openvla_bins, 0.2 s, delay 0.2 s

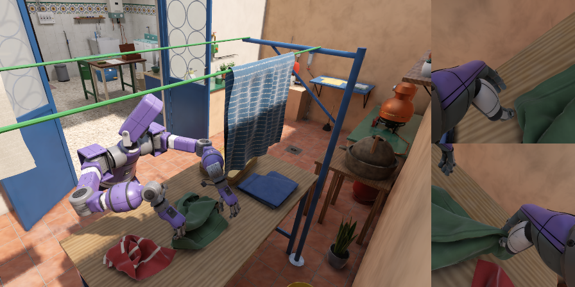R -161 378 1062, -3 87 50, 89 25 -37, 0, tips 15 49 120, 21 59 126, 2 55 125, -12 51 122. L 57 344 1243, -4 87 50, -73 -36 58, 45, tips 15 -17 124, 21 -76 125, 4 -77 125, -13 -78 122. Base. Camera 995, 4 -87 -50

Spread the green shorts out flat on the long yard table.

128 128 128 128 128 128 0 128 128 128 128 128 128 128 128 128 128 128 128 128 128 128 128 128 128 120 128 128 128 128 128 128 128 128 128 128 128 128 128 128 128
